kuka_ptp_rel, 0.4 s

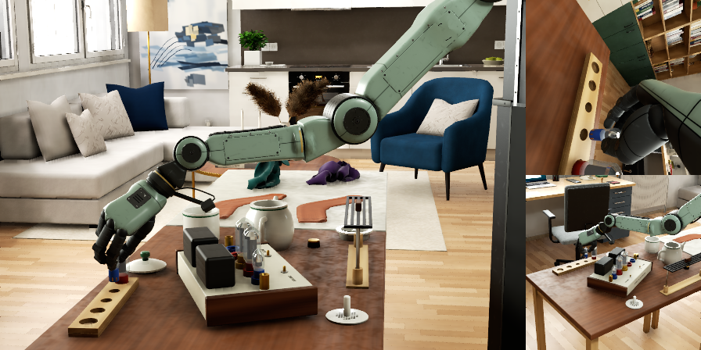R joints 15 39 47 12 -40 -62, 839 -188 89, 27 -45 -85, 86 51 0, 15, tips 20 38 148, 31 71 150, 9 73 150, -13 50 70. Torso joints 694. Base. Camera 1220 1371 548, -41 -89 -18, -91 42 -1

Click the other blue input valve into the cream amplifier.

PTP_REL {A1 1.39, A2 -5.38, A3 20.88, A4 -0.05, A5 -15.76, A6 0.99}
GRIP(0.0)
SET_thumb({thumb_x 1.0, thumb_y 3.0, thumb_z -1.9})
SET_index({index_x -0.8, index_y -1.4, index_z -0.9})
SET_middle({middle_x -0.5, middle_y -2.1, middle_z -1.0})
SET_ring({ring_x 0.0, ring_y 1.9, ring_z -0.7})
